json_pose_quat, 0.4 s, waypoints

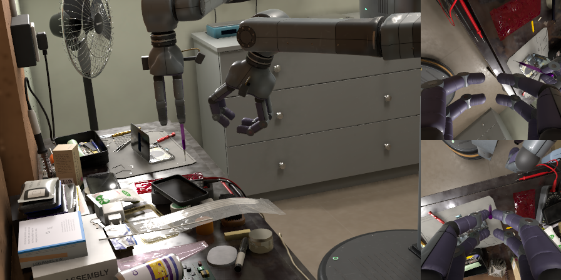R 708 41 126, -1 0 -100, 21 98 0, 2, tips 22 -11 175, 22 10 175, -22 13 175, -22 -12 175. L 571 97 94, 28 -32 -91, 78 -48 41, 20, tips 22 19 156, 22 -19 156, -22 -19 156, -22 19 156. Camera 992 1533 564, -23 -92 -32, -96 27 -8
{"right": {"position": [0.708, 0.041, 0.126], "rotation": [0.004, -0.106, -0.994, 0.000], "gripper": 0.002, "thumb": [0.022, -0.011, 0.175], "index": [0.022, 0.010, 0.175], "middle": [-0.022, 0.013, 0.175], "ring": [-0.022, -0.012, 0.175]}, "left": {"position": [0.571, 0.097, 0.094], "rotation": [0.212, 0.859, 0.463, 0.048], "gripper": 0.020, "thumb": [0.022, 0.019, 0.156], "index": [0.022, -0.019, 0.156], "middle": [-0.022, -0.019, 0.156], "ring": [-0.022, 0.019, 0.156]}}

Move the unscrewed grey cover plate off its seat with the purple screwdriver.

{"right": {"position": [0.709, 0.041, 0.132], "gripper": 0.000, "thumb": [0.022, -0.001, 0.171], "index": [0.022, -0.004, 0.169]}, "left": {"index": [0.022, -0.019, 0.155], "middle": [-0.022, -0.018, 0.155]}}
